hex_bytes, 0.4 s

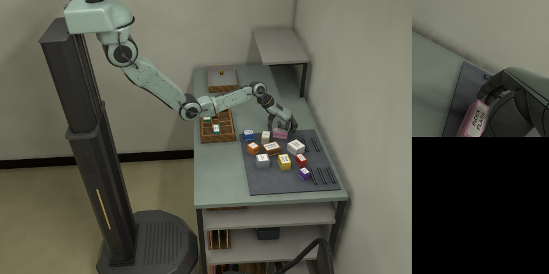R 317 1121 1492, 0 100 0, 97 0 -25, 84, tips 19 4 149, 31 108 150, 8 107 150, -14 48 80. Base. Camera 1178, -3 61 79, 100 5 0

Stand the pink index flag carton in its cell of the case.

80080180F8008008006307FF8388007FF7C08007FF7B2800800800800800800800
